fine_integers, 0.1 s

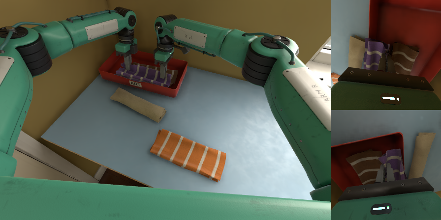R 691 56 72, -19 6 -98, -94 27 20, 6. L 736 227 72, -20 7 -98, 94 -27 -21, 3. Base. Head 4 54. Camera 130 6 577, 58 4 -81, 7 -100 0
69102,5640,7195,18194,-24079,-2473,608,73645,22738,7181,-23648,-17872,1745,323,0,0,0,714,9425

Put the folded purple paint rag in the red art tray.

70486,5171,6328,18321,-24262,-2098,521,75074,22327,6266,-23840,-18021,1497,332,4,-1,5,715,9424
